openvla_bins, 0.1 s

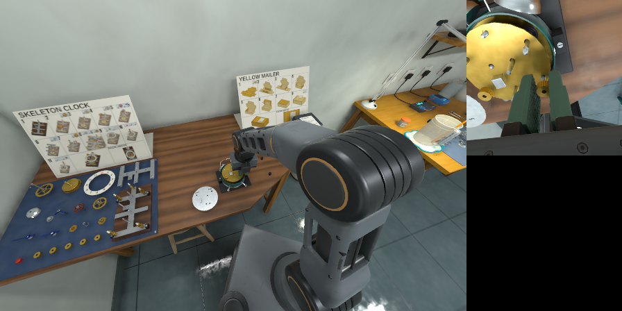R 38 63 659, -1 61 79, 98 -15 12, 13. Base. Head 17 52. Camera 643, 0 -61 -79

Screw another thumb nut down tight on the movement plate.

128 129 129 128 128 128 1 128 128 128 128 128
